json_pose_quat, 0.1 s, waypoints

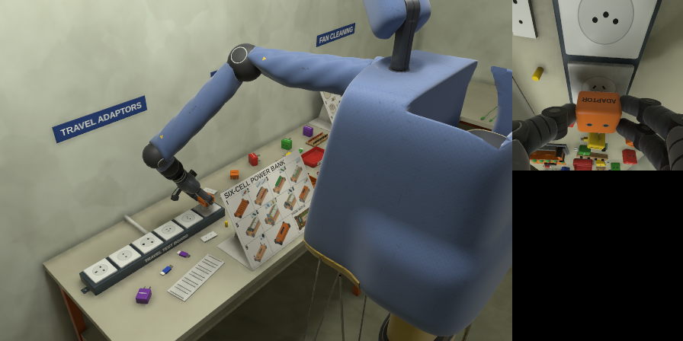R 792 -5 102, 1 -55 -84, 100 1 1, 43, tips 0 -33 176, 15 33 178, -15 33 178. Base. Camera -357 866 1134, 59 -60 -54, -72 -69 -1
{"arm": {"position": [0.792, -0.005, 0.102], "rotation": [0.206, 0.676, 0.679, -0.201], "gripper": 0.043, "thumb": [0.000, -0.033, 0.176], "index": [0.015, 0.033, 0.178], "middle": [-0.015, 0.033, 0.178]}, "base": [0.000, 0.000, 0.000]}

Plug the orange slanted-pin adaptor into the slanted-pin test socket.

{"arm": {"position": [0.792, -0.005, 0.100], "rotation": [0.202, 0.674, 0.681, -0.202], "gripper": 0.029, "thumb": [0.000, 0.006, 0.160], "index": [0.015, -0.001, 0.165], "middle": [-0.015, 0.000, 0.166]}, "base": [0.000, 0.000, -0.001]}
